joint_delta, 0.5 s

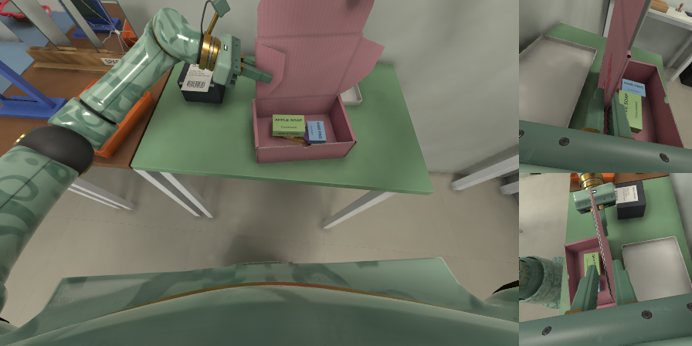R joints 110 43 -71 72 -92 109 -89, 602 -194 310, 0 68 -74, 100 0 0, 20. L joints 73 21 -54 79 -95 70 -72, 595 -40 147, 0 -91 -42, -100 0 0, 6. Torso joints 202. Base. Camera 190 -3 452, 43 -2 -90, -5 -100 0

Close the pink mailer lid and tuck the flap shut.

R523434473374486532429500 L500500499500499500502494 B500500500
